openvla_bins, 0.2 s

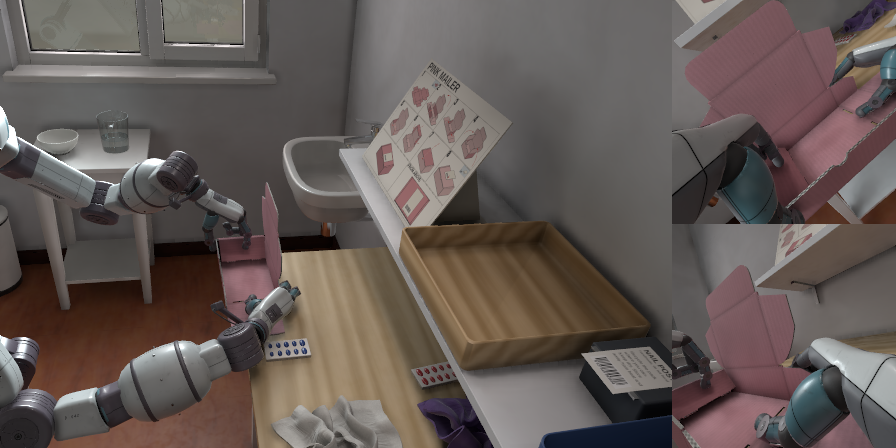R -176 194 1502, -25 1 97, 84 -50 23, 53, tips 42 27 151, 29 103 155, 6 98 154. L -295 57 1620, -1 84 55, -100 4 -8, 44, tips 22 -13 153, 22 -100 154, 8 -55 90. Base. Camera 1746, 8 -85 -51

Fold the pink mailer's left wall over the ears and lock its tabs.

128 128 128 128 128 128 130 128 128 128 128 128 128 128 128 128 127 127 135 130 87 122 61 128 128 128 128 128 128 128 128 125 128 128 128
